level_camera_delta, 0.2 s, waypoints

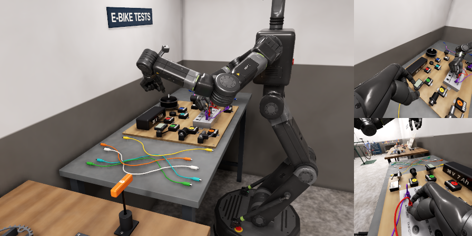R 172 524 1488, 38 73 -57, -79 -6 -61, 0, tips 17 36 124, 16 57 125, 6 45 63, -10 43 56, -22 42 51. L -81 309 1185, 45 82 35, 62 -1 -78, 10, tips 15 -29 125, 15 -64 126, 6 -44 74, -10 -40 66, -21 -39 60. Base. Camera 1421, -1 35 94, 100 2 0

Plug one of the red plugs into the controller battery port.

R501508501500500500500t504530486i505471485m500500501r500500500l501499500 L500500500500500500501t500500500i499500500m500500500l501500500 B500500500
